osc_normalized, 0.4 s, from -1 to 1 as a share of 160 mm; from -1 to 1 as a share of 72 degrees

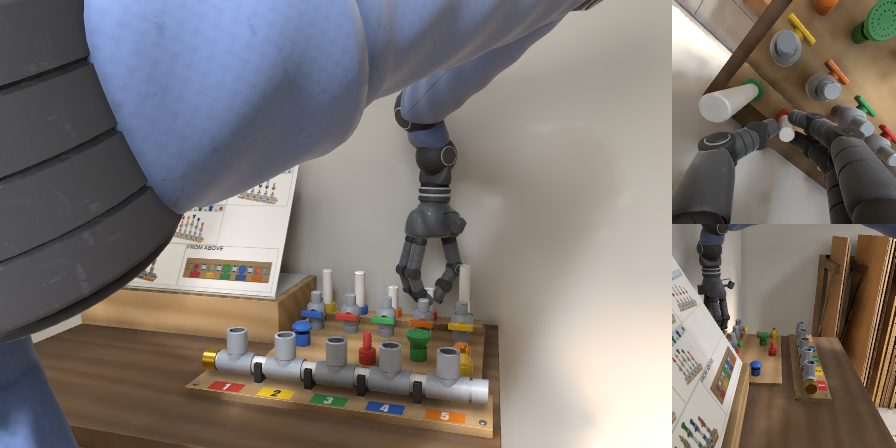R 895 -125 897, -2 2 -100, -81 59 3, 11, tips 0 -19 177, 15 14 178, -15 17 178. Camera -35 -471 1168, 85 51 -14, 51 -86 -1

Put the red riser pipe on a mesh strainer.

[0.003, 0.001, 0.026, 0.000, 0.000, 0.000, 1.00, 0.000, 0.080, -0.030, 0.000, -0.050, -0.018, 0.000, -0.078, -0.020]
